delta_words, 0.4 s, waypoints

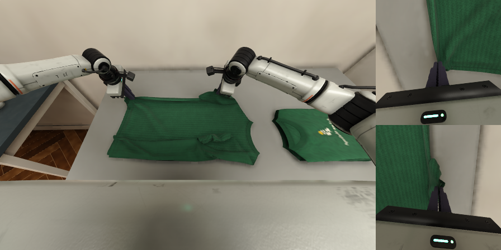R 161 451 483, -1 89 46, 21 -45 87, 4. L -297 482 476, 0 94 33, 2 33 -94, 3. Base. Head 0 58. Camera 1351, 0 85 53, 100 0 0

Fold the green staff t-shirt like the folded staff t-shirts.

R up 10 near 33 tipaway 2 ccw 2 tipright 1 close 2 L up 6 near 18 tipaway 3 close 1
